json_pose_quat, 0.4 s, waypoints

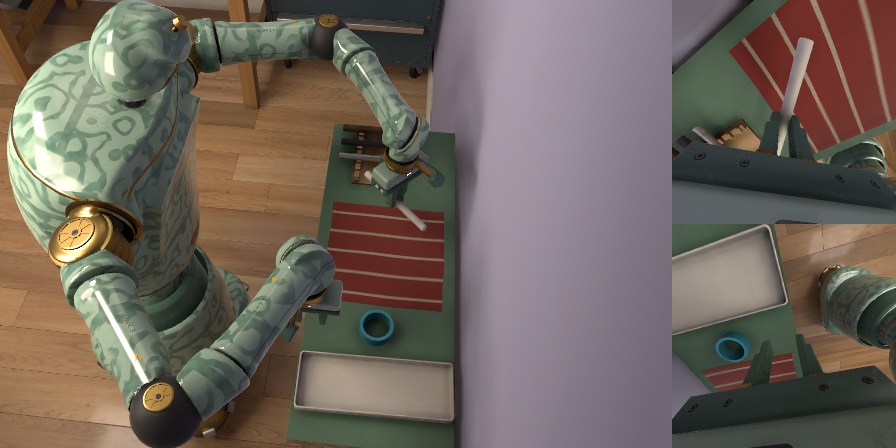R 450 -215 106, 0 8 -100, -100 0 0, 33. L 585 104 65, -1 0 -100, -70 -71 1, 14. Base. Camera 555 -717 1133, -7 57 -82, 99 12 0
{"right": {"position": [0.450, -0.215, 0.106], "rotation": [0.028, -0.707, 0.706, 0.030], "gripper": 0.033}, "left": {"position": [0.585, 0.104, 0.065], "rotation": [0.000, 0.926, -0.378, -0.006], "gripper": 0.014}, "base": [0.000, 0.000, 0.000]}

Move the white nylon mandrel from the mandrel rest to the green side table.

{"right": {"rotation": [0.028, -0.708, 0.705, 0.030]}, "left": {"position": [0.614, 0.034, 0.055], "rotation": [0.000, 0.790, -0.613, -0.002], "gripper": 0.000}}
